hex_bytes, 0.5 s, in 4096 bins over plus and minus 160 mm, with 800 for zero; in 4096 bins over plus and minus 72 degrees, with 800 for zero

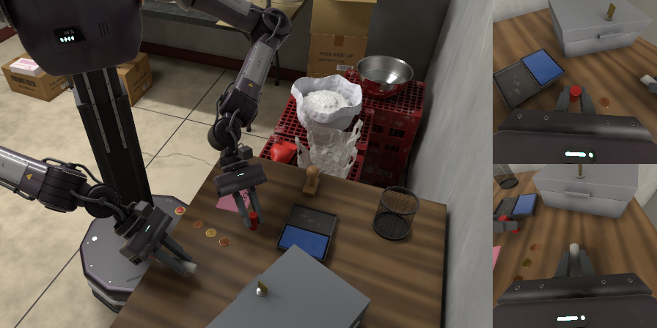R -139 745 492, 72 64 -27, -36 1 -93, 18. L 11 740 601, 32 64 -70, -91 0 -41, 18. Camera 783, 0 68 73, 100 1 0

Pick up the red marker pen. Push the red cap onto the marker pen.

A956C67918C2703B4FFEEAB196D4787778ADA06FFF
